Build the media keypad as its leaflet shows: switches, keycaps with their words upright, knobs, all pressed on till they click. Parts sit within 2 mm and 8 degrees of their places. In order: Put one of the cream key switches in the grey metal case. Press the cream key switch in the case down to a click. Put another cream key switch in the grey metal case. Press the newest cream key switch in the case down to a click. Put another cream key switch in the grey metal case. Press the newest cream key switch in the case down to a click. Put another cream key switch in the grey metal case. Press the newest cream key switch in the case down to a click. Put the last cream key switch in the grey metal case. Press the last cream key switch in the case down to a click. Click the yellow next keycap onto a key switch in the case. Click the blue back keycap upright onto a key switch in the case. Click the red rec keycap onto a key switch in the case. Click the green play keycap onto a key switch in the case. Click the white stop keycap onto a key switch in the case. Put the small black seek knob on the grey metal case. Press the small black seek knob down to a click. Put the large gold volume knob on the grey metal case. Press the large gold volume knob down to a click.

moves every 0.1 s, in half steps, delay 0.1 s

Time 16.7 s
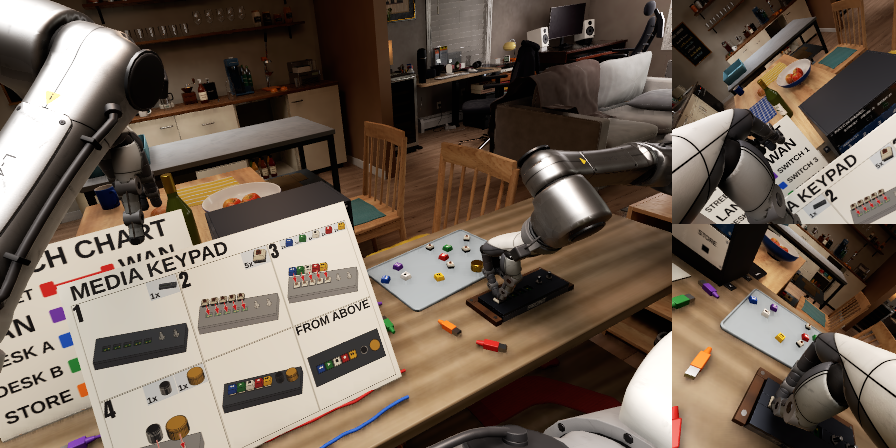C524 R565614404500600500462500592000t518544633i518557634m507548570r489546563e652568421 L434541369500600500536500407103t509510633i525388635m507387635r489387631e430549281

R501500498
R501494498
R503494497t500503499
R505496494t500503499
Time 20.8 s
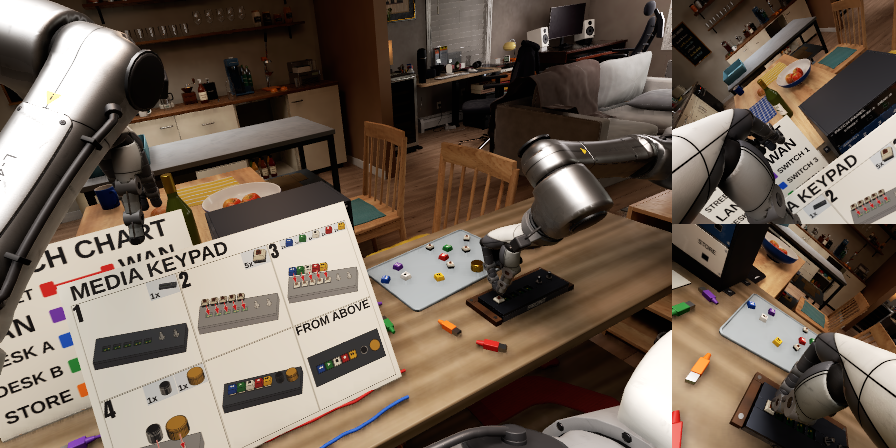C524 R565610404500600500462500592000t518546634i518558635m507549568r489546561e651565421 L434542370500600500536500407103t509510633i525388635m507387635r489387631e430549281

R509500484t498489500i499508500m500499508r500497507e498480499
R510500482t498486500i499511500m500499510r500499506e501476498
R510500485m500499508r500499506e501484498
Rm500499504r500500505
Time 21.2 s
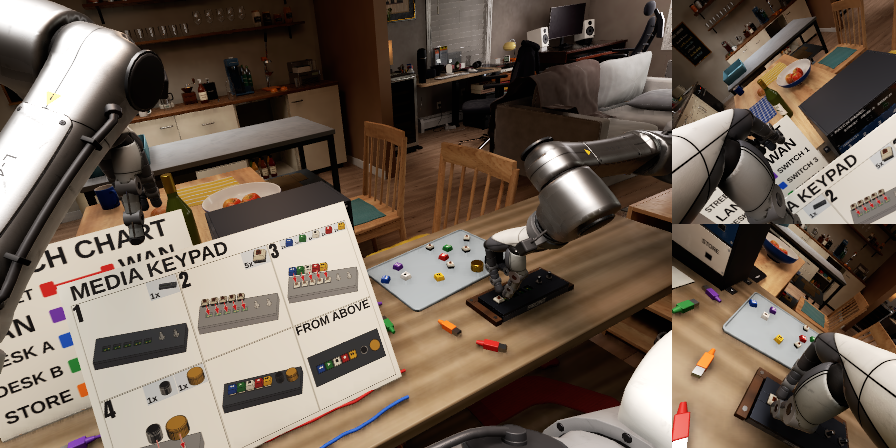C524 R566610401500600500462500592001t517538634i517564635m507548575r489544566e651562421 L434542369500600500536500407103t509510633i525388635m507387635r489387631e430550281

Rm500500502
hold
Rm500500501
hold
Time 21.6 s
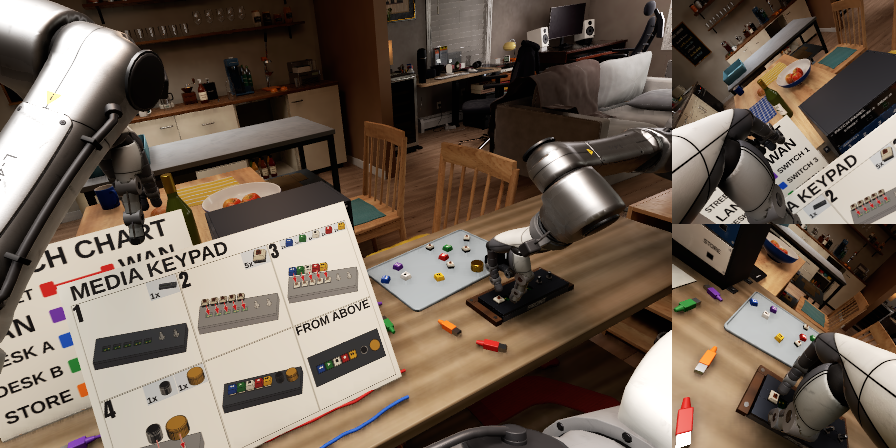C524 R566610401500600500462500592010t516532634i517569636m507547580r489544571e651561421 L434542370500600500536500407103t509510633i525388635m507387635r489387631e430549281

hold
R503504497
R503510497
R501512498
R501514498
R501520498
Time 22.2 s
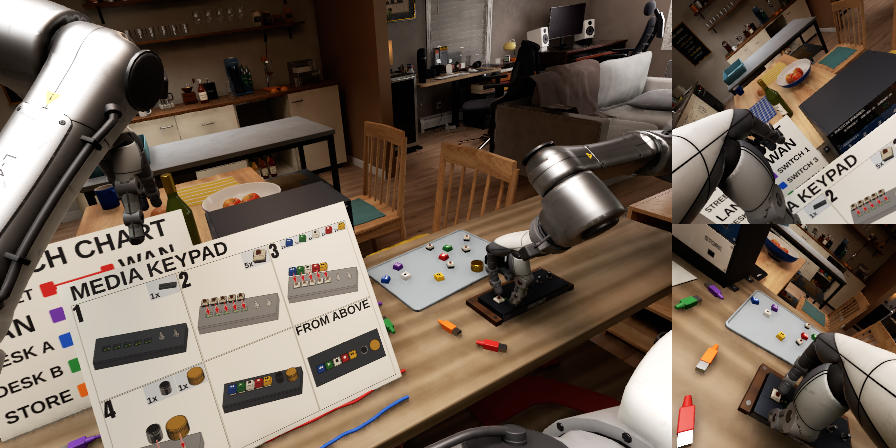C524 R566612400500600500462500592010t516532634i517569636m507547580r489544571e651562421 L434542370500600500536500407103t509510633i525388635m507387635r489387631e430549281

R504526498
R504526498
hold
hold
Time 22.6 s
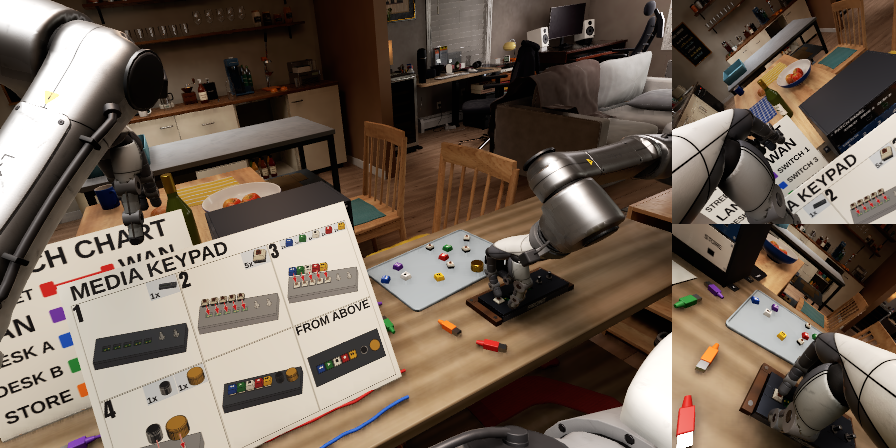C524 R566614401499600502462498592009t516532634i517568634m507547580r489544571e651563421 L434541369500600500536500407103t509510633i525388635m507387635r489387631e430549281

Ri499503502
R505520494t500497500i499507502
R505510494i499508502
R505496497i499509502
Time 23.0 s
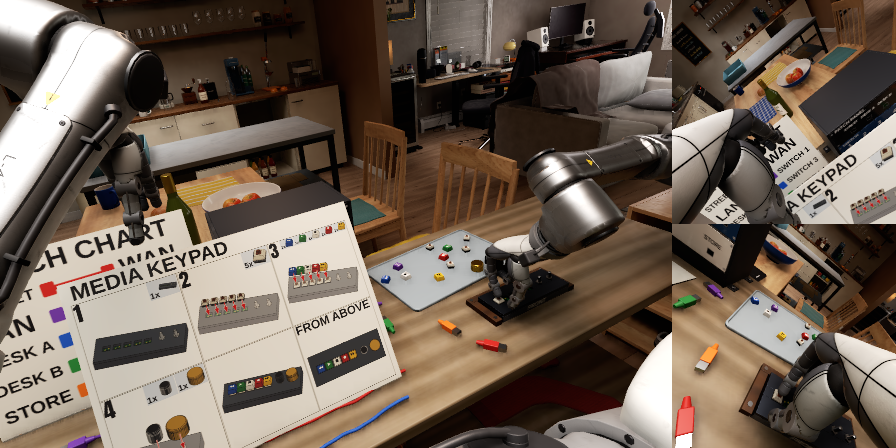C524 R566614401499600502462498592010t515532634i517567634m507547580r489544571e651563421 L434542369500600500536500407103t509510633i525388635m507387635r489387631e430550281

R504476498
R503458505
R503460537500502500500i500499500
R502474575500504500500i500497499
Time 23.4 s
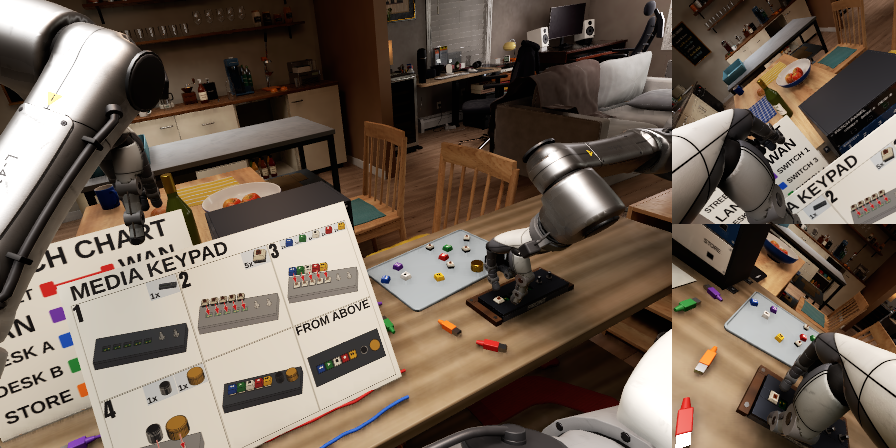C524 R566610401500600500462500592016t515529634i516576636m507547580r489544571e651560421 L434542370500600500536500407103t509510633i525388635m507387635r489387631e430550281

R505488603498506499500
R503494618500508500500
R505498622502508501500
R505502622502508501500
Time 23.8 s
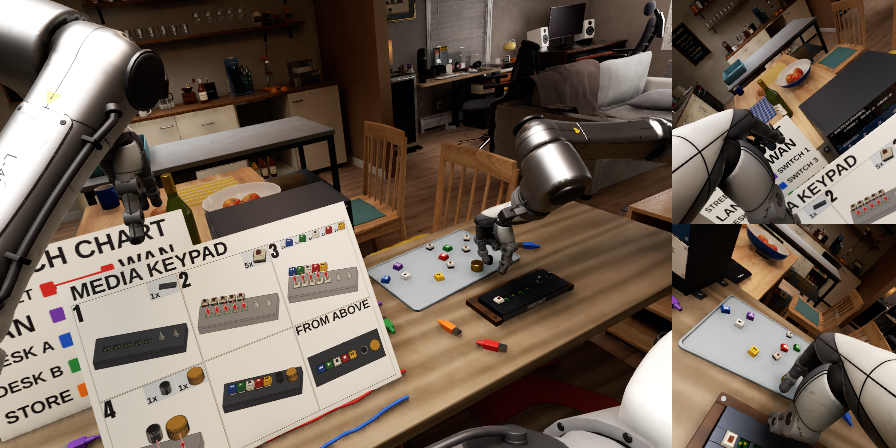C524 R566606421501600499465501594015t515529634i516573636m507547580r489544571e659559419 L434541370500600500536500407103t509510633i525388635m507387635r489387631e430549281

R505504619502510501500
R504508613503510503500
R503514599503508503500
R504518582503508503500
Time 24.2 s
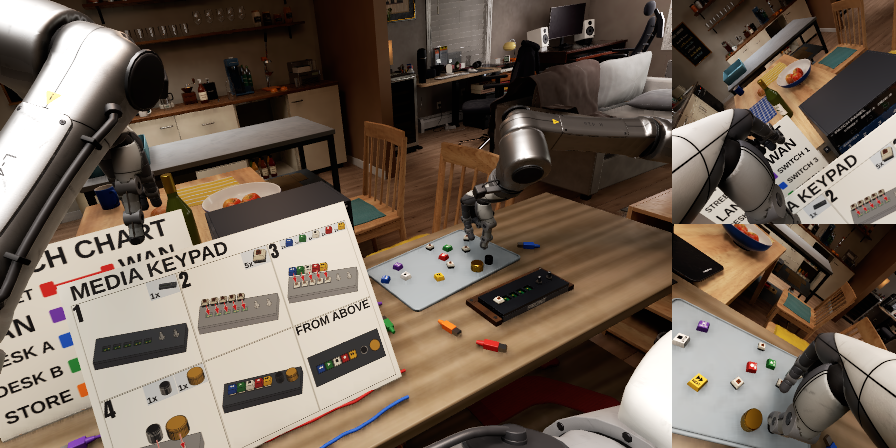C524 R567607446501600499472501596015t515529634i516573635m507547580r489544571e661561419 L434541370500600500536500407103t509510633i525388635m507387635r489387631e430549281

R503522555
R503524531503504500500
R501516511
hold
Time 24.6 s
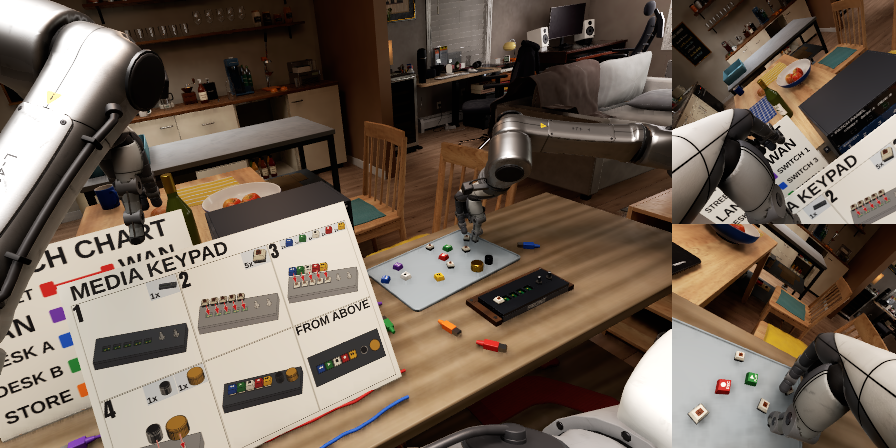C524 R567612459500600499475501597015t515529634i516573635m507547580r489544571e660564419 L434541370500600500536500407103t509510633i525388635m507387635r489387631e430549281

R501500498502500501500
R503498500
R503502500
R497520497
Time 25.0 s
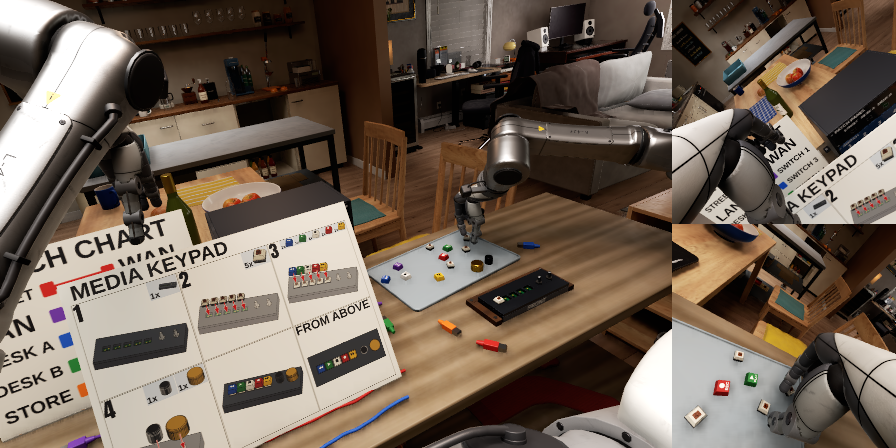C524 R567612460500600500476500597015t515529634i516573635m507547580r489544571e660565419 L434541370500600500536500407103t509510633i525388635m507387635r489387631e430549280

R494538495500502500500t500501500i500499500
R495534496t501504500i500496500
R498520499
R501508498t500504500i500496500
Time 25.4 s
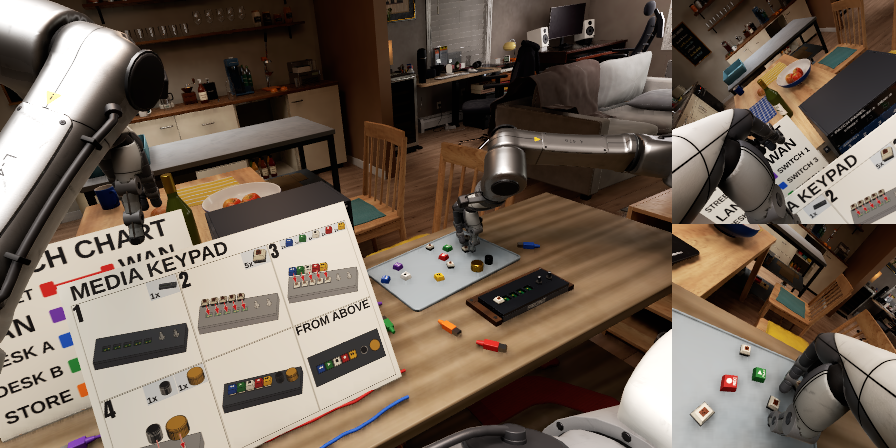C524 R566618460500600500477500597013t515530634i516572636m507547580r489544571e658568420 L434542370500600500536500407103t509510633i525388635m507387635r489387631e430549281

R503502497t501504500i501495500
hold
Rt501504500i501495500
Rt500504500i500496500
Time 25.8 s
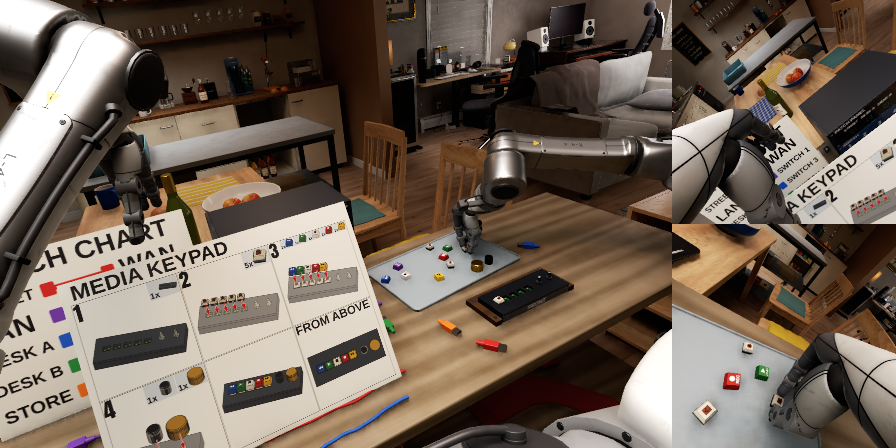C524 R565620459500600500477500597005t516535634i517566636m507547580r489544571e658568420 L434541370500600500536500407103t509510633i525388635m507387635r489387631e430549280

Ri500495500
Rt500502499i500497499m500500499
Rt501506498i501493497m500500497r500500497
R503496500t500508497i501491496m500500496
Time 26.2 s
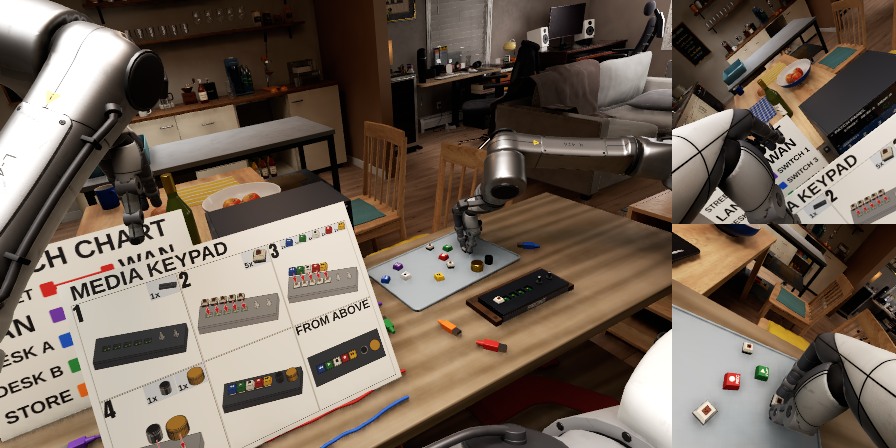C524 R565620460500600500477500597002t516537635i517564636m507547580r489544571e658568420 L434542370500600500536500407103t509510633i525388635m507387635r489387631e430549281

R501478498t501509497r500500497
R502458494t500509498i501492498m500500497r500500497
R503448469502498501500t500509498m500500497r500500497
R506446437500494500500t500509498m500500497r500500497
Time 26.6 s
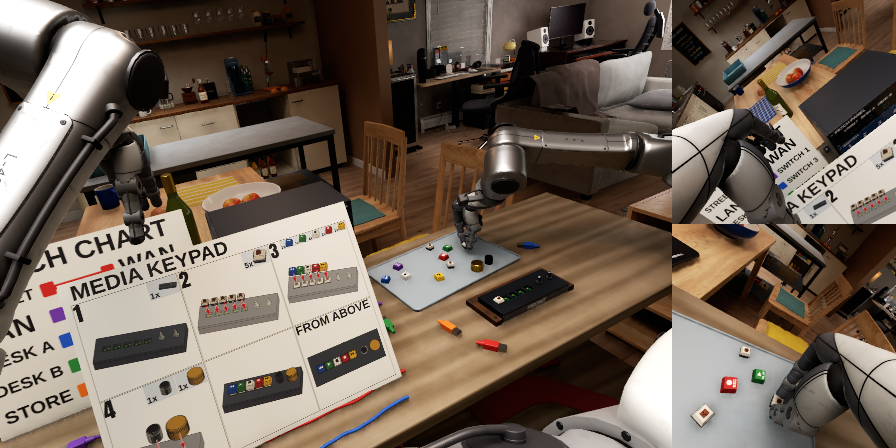C524 R566616459500600500477500597001t516537634i517562635m507547576r489544568e658566420 L434542370500600500536500407103t509510633i525388635m507387635r489387631e430549281

R509458408500492500500t500508497m500500497r500501497e518484494
R511470391500492500500t500508497m500500497r500501497
R510484383498490499500t500508497m500500497r500501497
R510490380498490499500t500508498m500500497r500501497
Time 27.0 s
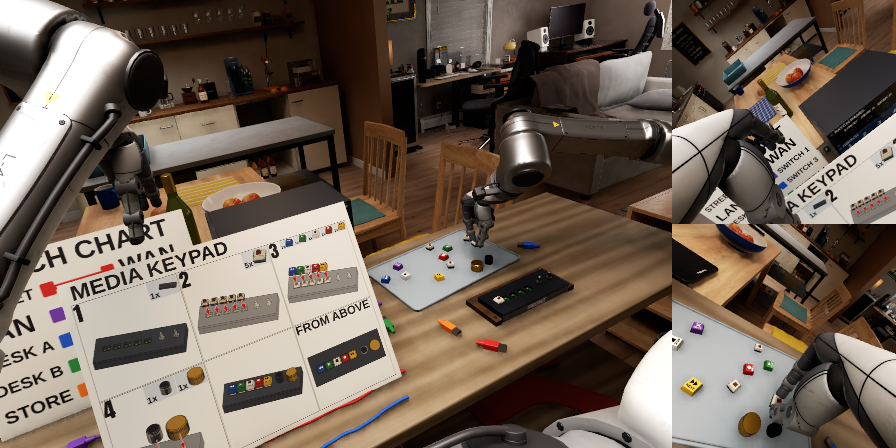C524 R567607442499600501472499596001t516538634i517562636m507547573r489545564e662561418 L434541369500600500536500407103t509510633i525388635m507387635r489387631e430549280

R510498383497490500500t500508498m500500497
R509502387497490500500t500508498m500501497r500501498
R508508400497492497500t500508497r500501499
R506516421497494497500t500508497
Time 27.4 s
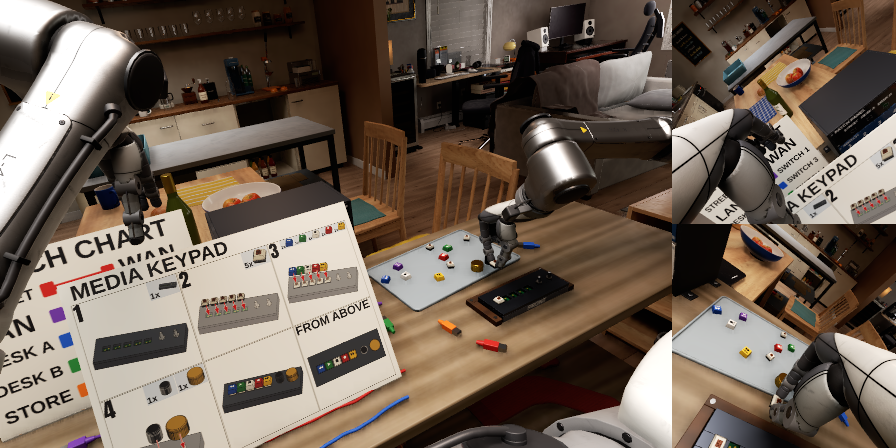C524 R568606417499600501465499594001t516538634i517562636m507548569r489546561e662559418 L434542370500600500536500407103t509510633i525388635m507387635r489387631e430549281

R505526454498496499500t500508497
R503532481t500508498
R503520497t500508498
Rt500508498
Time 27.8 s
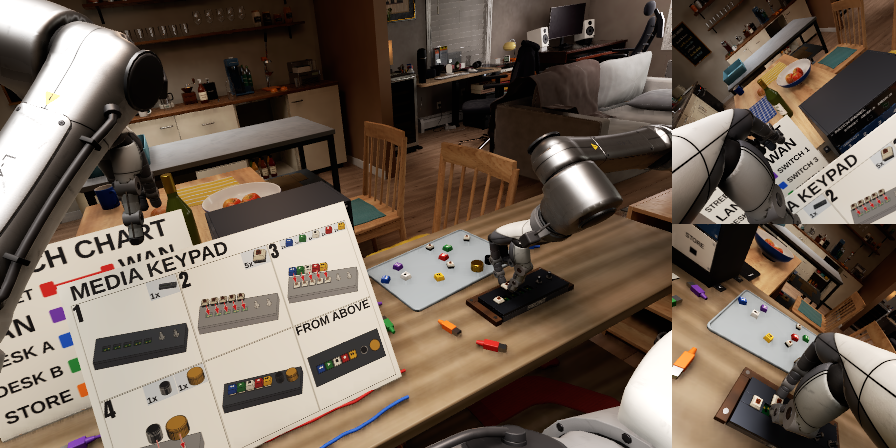C524 R569611407500600501463499593002t516538634i517562636m507549568r489547560e658561420 L434542370500600500536500407103t509510633i525388635m507387635r489387631e430549281

R503500497t500508498
Rt500508498
Rt500508498
R503504500t500508497
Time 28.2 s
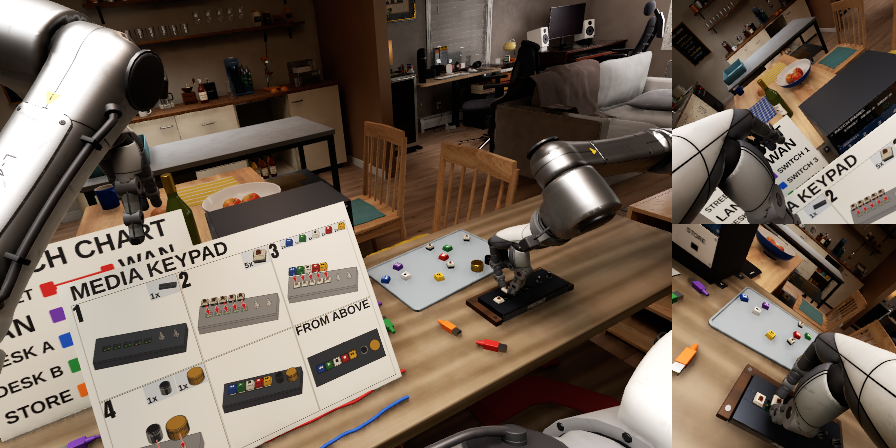C524 R569612406500600500462500593002t516537634i517562636m507549568r489547560e658562420 L434542370500600500536500407103t509510633i525388635m507387635r489387631e430549281

R503508500t500508497
R503508500t500508497
R503506500t500508498
R501506498t500508498
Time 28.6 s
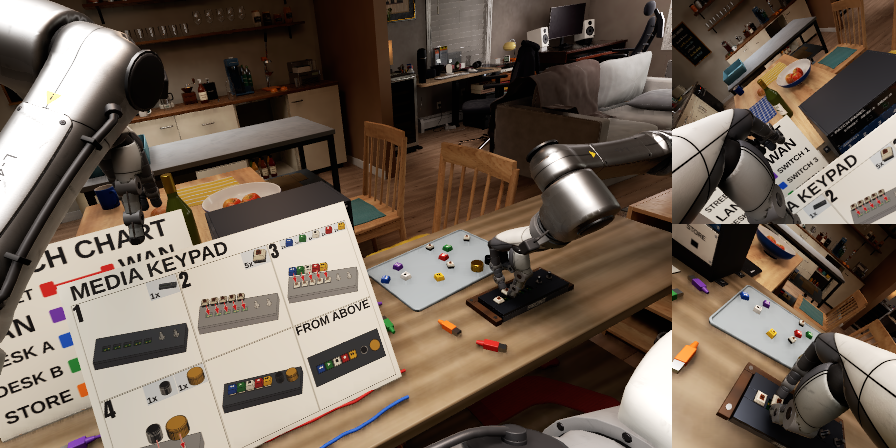C524 R569613407500600500462500593002t516538634i517562636m507549568r489547560e658563420 L434542370500600500536500407103t509510633i525388635m507387635r489387631e430549281

R501504498t500508498
R501504498t500508498
Rt499508498
R503504500t499508498
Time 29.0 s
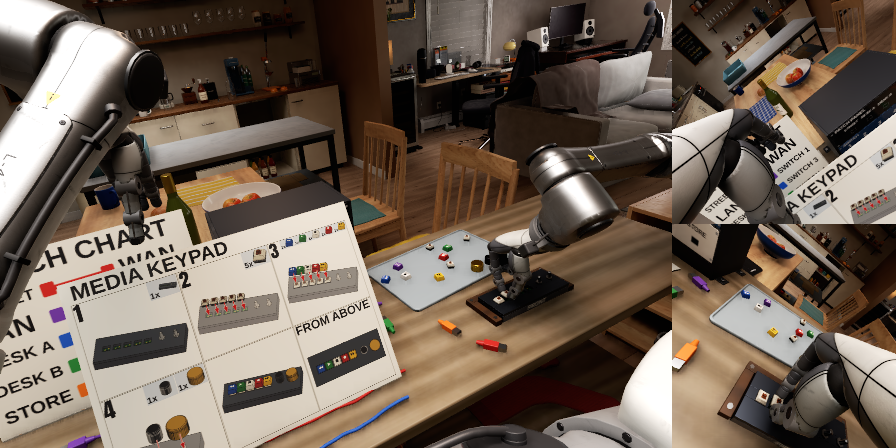C524 R569615407500600500462500593002t516538634i517562636m507549568r489547560e658564420 L434542370500600500536500407103t509510633i525388635m507387635r489387631e430549281

R503504500t499508497
Rt499508498
Rt499507498i501494498m500500501r500500501
Rt499507498m500500502r500499502
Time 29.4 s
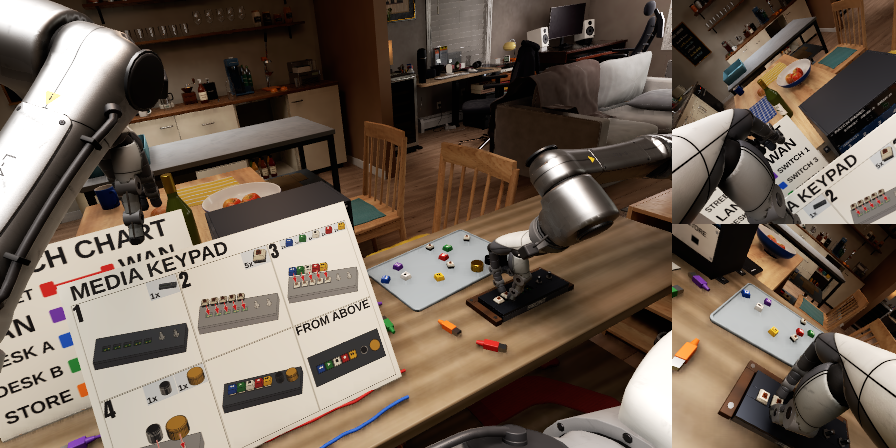C524 R569615407500600500462500593002t516537634i517562635m507549568r489547560e658564420 L434541369500600500536500407103t509510633i525388635m507387635r489387631e430549281

Rt499508498
Rt500506499i501496499
Rt500502500i500498500m500500499r500501499
R504500498t500499500i500501500
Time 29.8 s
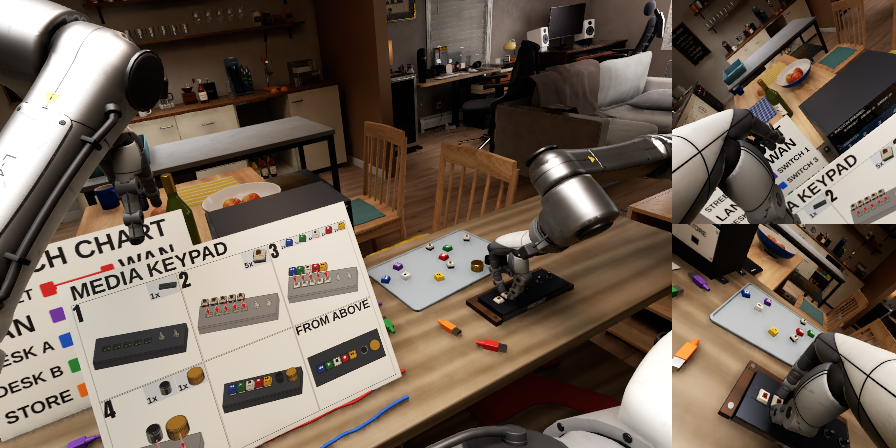C524 R569615407500600500462500593002t516537634i517562635m507549570r489546562e658564420 L434542370500600500536500407103t509510633i525388635m507387635r489387631e430549281

hold
R503500500t500499500
Rt500499500i500501500
Rt499497500i499504500
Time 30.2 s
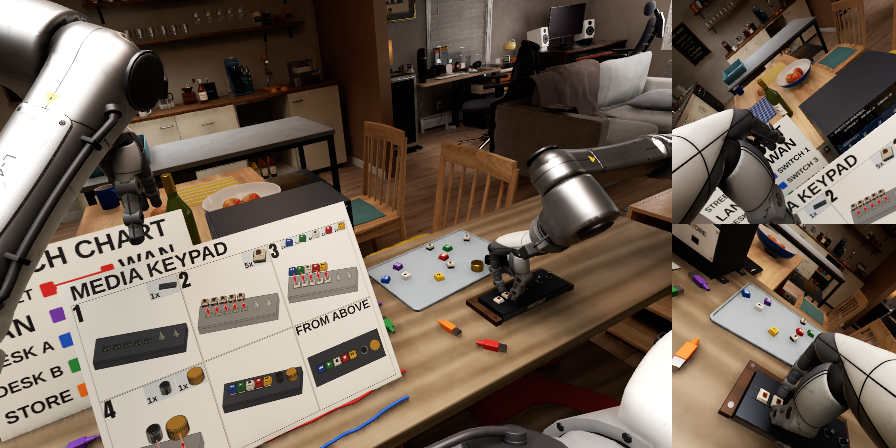C524 R569615407500600500462500593004t516536634i517563635m507549569r489547561e658564420 L434542370500600500536500407103t509510633i525388635m507387635r489387631e430549281

R501496498t499495500i499505500
R501492498i499505500
R501484498t500498500m500500502r500499502
R504476495t500501500m500498504r500498506
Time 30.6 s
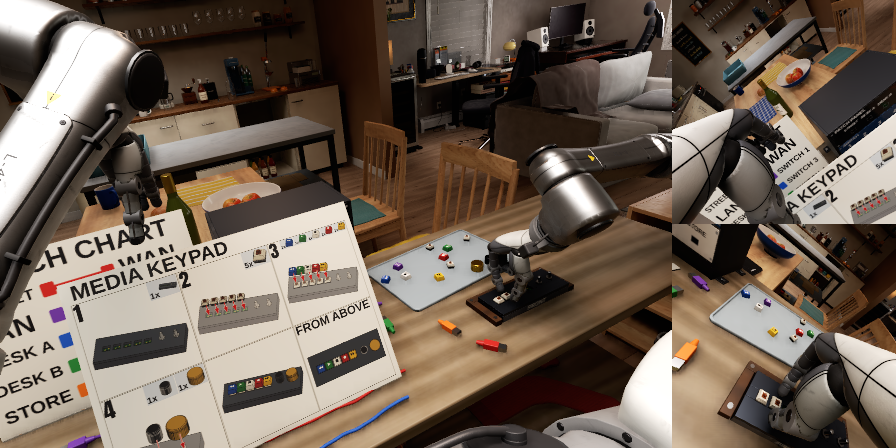C524 R569615407500600500462500593010t515531634i517567635m507548569r489547561e658564420 L434542370500600500536500407103t509510633i525388635m507387635r489387631e430549281

R509480484m500497506r500497507
R513492472m499499507r500498507
R511506478r500499505
R505516491m500501504
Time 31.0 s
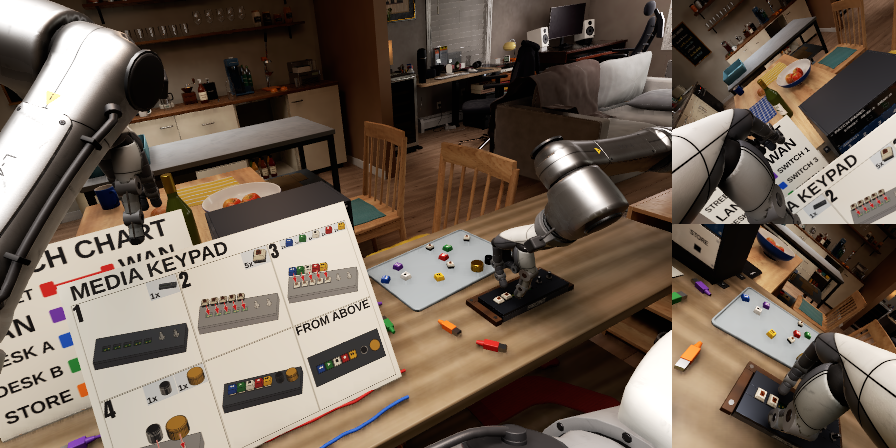C524 R570611404500600500462499593009t515532635i516569635m507546575r489544568e658561420 L434542370500600500536500407103t509510633i525388635m507387635r489387631e430549281

R501524498
R501526498m500500502
R503526497m500501502
R504524495496498499500
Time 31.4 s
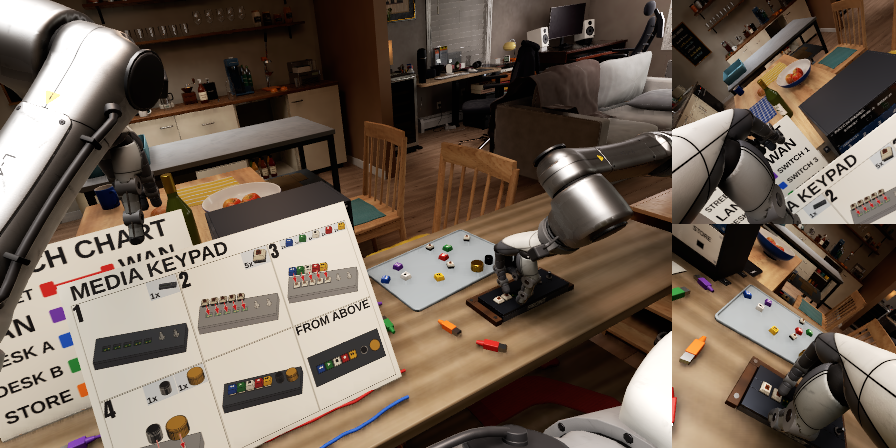C524 R571614403499600502463498593008t516532635i517567634m507547578r489543571e657563420 L434541369500600500536500407103t509510633i525388635m507387635r489387631e430549281

hold
Ri499503502
R504520495t499497499i499506502
R504510495t500497500i499507503
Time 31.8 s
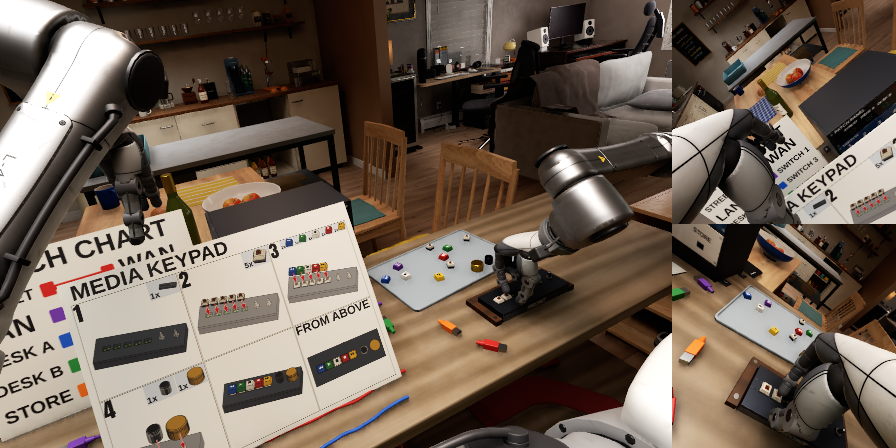C524 R571614403498600502462498593009t516532635i517567634m507547580r489543571e658563420 L434542369500600500536500407103t509510633i525388635m507387635r489387631e430550281

R504496495t500499500
R503478497t500501500
R502462504498502499500
R503462534500510500500i500498499
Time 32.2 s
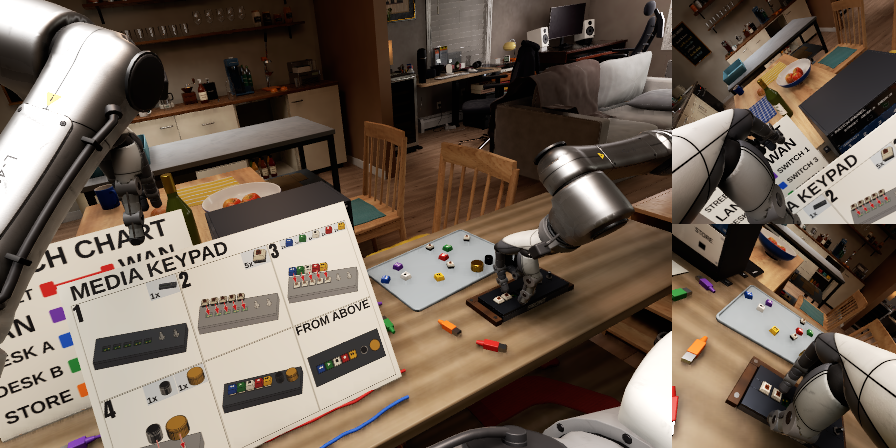C524 R571613403499600500462499592014t515530634i516573637m507547580r489543571e658562420 L434542370500600500536500407103t509510633i525388635m507387635r489387631e430550281

R503472571500518500500i500497499
R504486598500526500500i500497499
R504494610500532500500
R503496618500538500500
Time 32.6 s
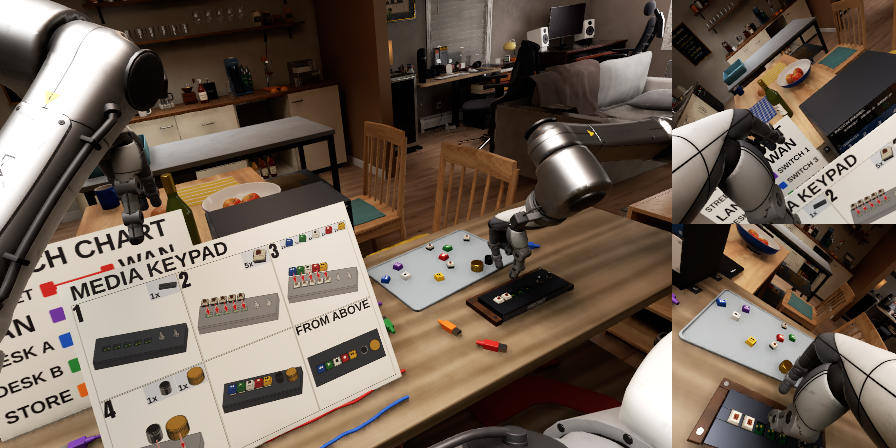C524 R571606416500600500473500596012t515531634i516571636m507548580r489543571e660558419 L434541369500600500536500407103t509510633i525388635m507387635r489387631e430549281

R503498618502540501500
R503502618503542500500
R504504616503542500500
R503506615503542500500
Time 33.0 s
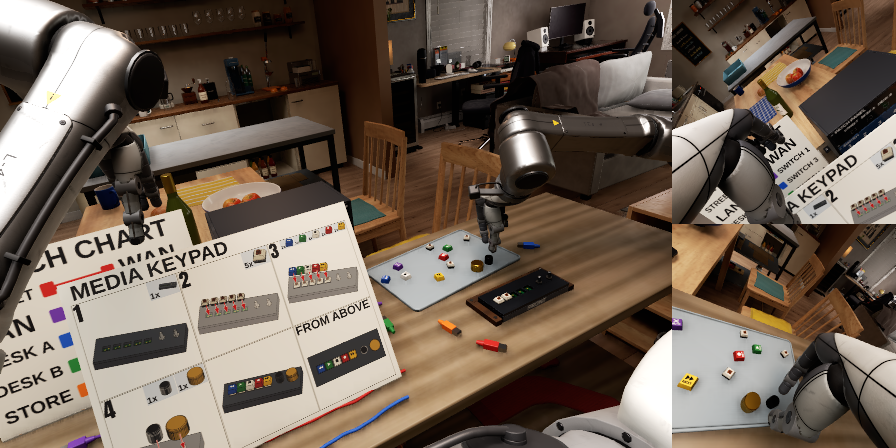C524 R571606441500600499502501600012t515531634i516570636m507548580r489543571e658559419 L434541370500600500536500407103t509510633i525388635m507387635r489387631e430549281

R502510609504540501500
R504514595504536501500
R504516576504532501500e453518510
R502518551503524500500
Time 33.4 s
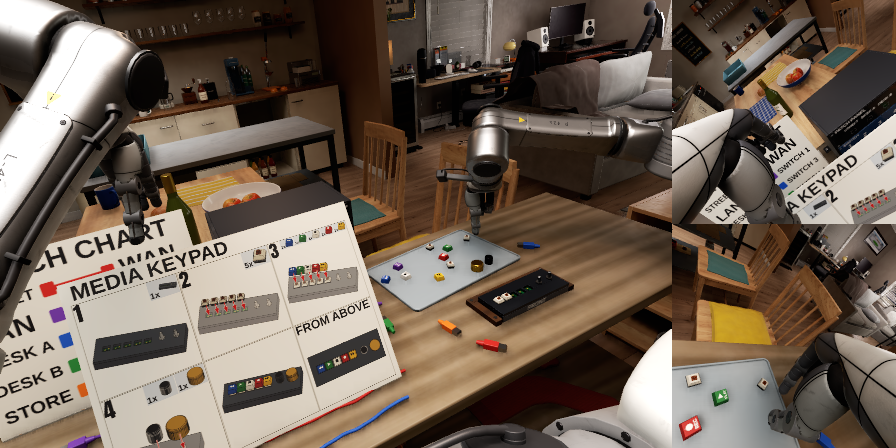C524 R571608464500600498531501595012t515531634i516570636m507548580r489543571e649560421 L434542370500600500536500407103t509510633i525388635m507387635r489387631e430549281

R502522528503516500500
R502514513
R502504501503502500500
R501498498
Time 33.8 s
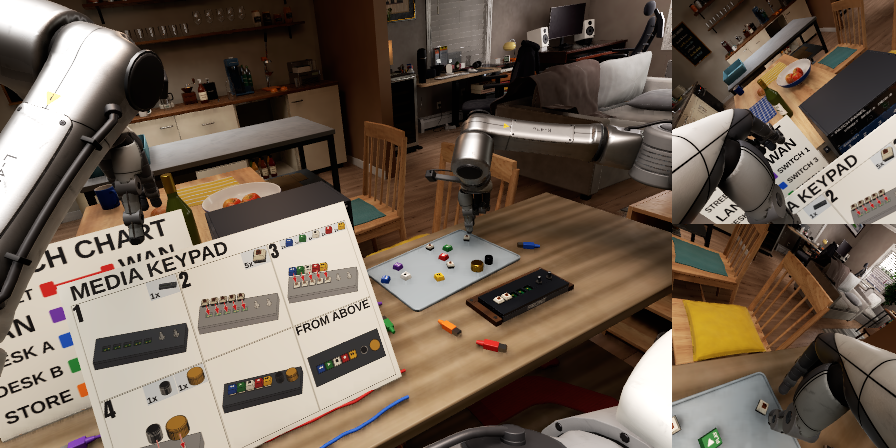C524 R571612472500600499543501590012t515531634i516570636m507548580r489543571e644563422 L434542370500600500536500407103t509510633i525388635m507387635r489387631e430550281

hold
R501502498
R496520499
R492538501t500501500i500497499
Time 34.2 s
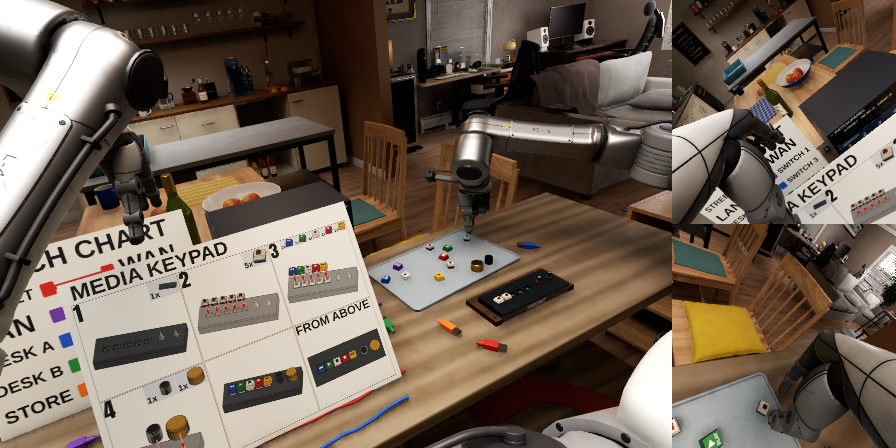C524 R571612472500600500543500590012t515531634i516570636m507548580r489543571e644563422 L434542370500600500536500407103t509510633i525388635m507387635r489387631e430550281

R494536500t501504500i501493499
R500522500i501494500
Rt501504500
R503500497t500503500i500496500
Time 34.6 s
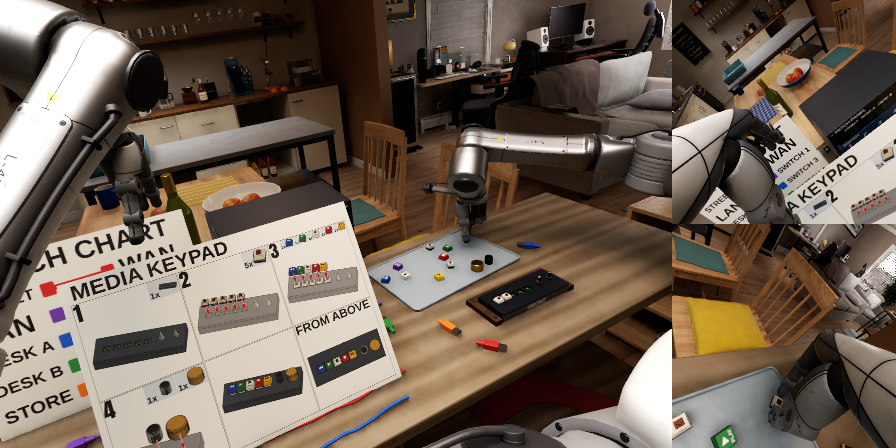C524 R570619473500600500543500590006t516534634i517565635m507548580r489543571e642567423 L434542370500600500536500407103t509510633i525388635m507387635r489387631e430550281

Rt500503500i500495500
Rt500499500i500499500
Rt500504499i501495498
Rt501508497i502491496m500500496r500500497
